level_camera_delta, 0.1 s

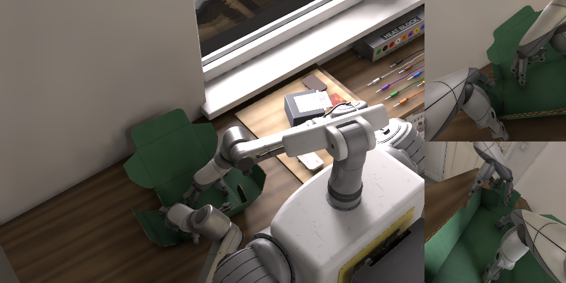R -145 1585 1132, -5 100 -6, -92 -7 -38, 104, tips 9 -11 133, 26 112 135, 7 112 135, -11 44 71. L -223 1554 1019, -15 98 14, 77 20 -61, 104, tips 9 10 133, 26 -112 135, 6 -112 135, -11 -43 71. Base. Camera 2383, -6 75 66, 100 8 0

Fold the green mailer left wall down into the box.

R501510500500500500499t500502500i500500500m500500500r500500499 L500500500500500500499t500500500i500500500m501500501r500500499 B500500500
